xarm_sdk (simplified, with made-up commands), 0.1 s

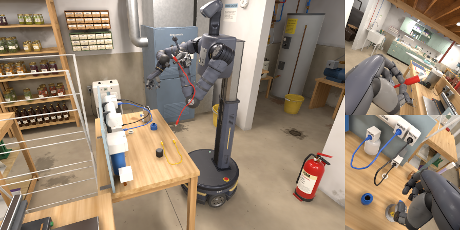R 469 5 271, -3 14 -99, 97 23 0, 8, tips 18 30 106, 18 64 108, 6 43 74, -10 41 66, -21 40 60. L 363 300 517, 66 70 -28, 64 -72 -27, 0, tips 18 -37 107, 19 -52 109, 7 -45 63, -10 -44 56, -22 -42 51. Base. Camera 595 1388 766, -16 -88 -45, -98 19 -1
right.set_servo_cartesian([468.8, 4.9, 271.0, -179.8, -8.0, 103.1])
right.set_gripper_position(71)
right.move_thumb(17.6, 30.3, 106.1)
right.move_index(17.7, 63.7, 107.6)
right.move_middle(6.2, 43.1, 74.0)
right.move_ring(-9.7, 40.5, 66.1)
right.move_little(-21.1, 39.6, 59.6)
left.set_servo_cartesian([363.4, 300.4, 516.7, -136.2, -67.4, 0.4])
left.set_gripper_position(0)
left.move_thumb(17.9, -37.1, 106.9)
left.move_index(18.9, -52.3, 108.7)
left.move_middle(6.9, -44.8, 62.5)
left.move_ring(-9.8, -43.7, 56.0)
left.move_little(-21.7, -42.1, 50.9)
base.move(0.0, 0.0, 0.0)

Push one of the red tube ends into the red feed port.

right.set_servo_cartesian([468.8, 5.1, 271.0, -179.8, -8.0, 103.1])
right.set_gripper_position(72)
right.move_thumb(17.5, 30.3, 106.1)
right.move_index(17.6, 63.3, 107.6)
right.move_middle(6.6, 43.5, 73.5)
right.move_ring(-9.8, 40.7, 65.3)
right.move_little(-20.9, 39.6, 59.7)
left.set_servo_cartesian([372.1, 313.4, 517.6, -136.2, -67.4, 0.8])
left.move_thumb(19.1, -48.6, 100.4)
left.move_index(21.8, -40.4, 100.8)
left.move_middle(6.9, -44.8, 62.7)
left.move_ring(-9.9, -43.7, 56.0)
left.move_little(-21.3, -42.1, 50.9)
